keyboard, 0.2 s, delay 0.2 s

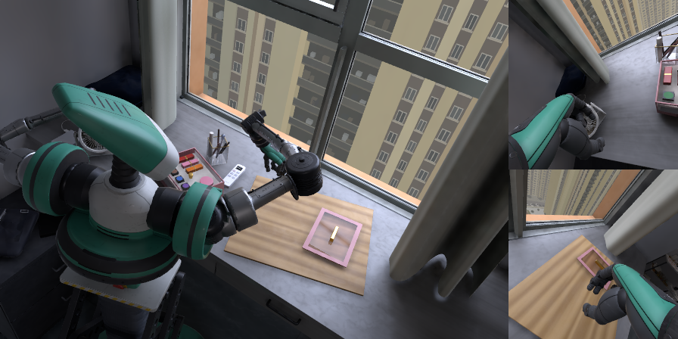R 203 1039 1153, -1 100 1, 98 1 -20, 24, tips 15 27 125, 23 66 126, 6 67 125, -10 40 66, -21 39 60. L -388 1016 1260, 1 100 0, -10 0 -100, 23, tips 15 -21 124, 15 -73 126, 7 -44 74, -10 -40 66, -22 -39 60. Base. Camera 2046, 8 67 74, 99 -13 0

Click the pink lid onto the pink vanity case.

R> d40 f13 s20 e2 x1
